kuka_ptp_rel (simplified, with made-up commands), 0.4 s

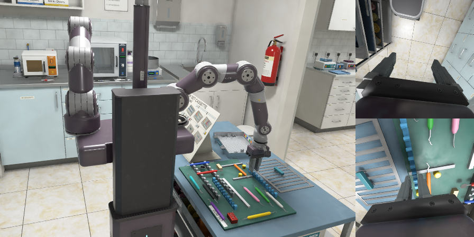R joints 105 49 23 87 8 21 -112, -37 -585 55, 5 0 -100, 1 100 0, 20. L joints -7 19 22 114 0 25 7, 385 148 199, 0 0 -100, 0 100 0, 94. Torso joints 831. Base. Camera -1051 273 776, 86 -37 -36, -37 -93 7

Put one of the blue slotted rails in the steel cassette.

R: PTP_REL {A1 -0.15, A2 2.89, A3 0.54, A4 -2.00, A5 0.56, A6 -1.43, A7 -0.45}
L: PTP_REL {A1 0.03, A2 0.02, A3 0.00, A4 -0.01, A5 0.02, A6 0.00, A7 -0.05}
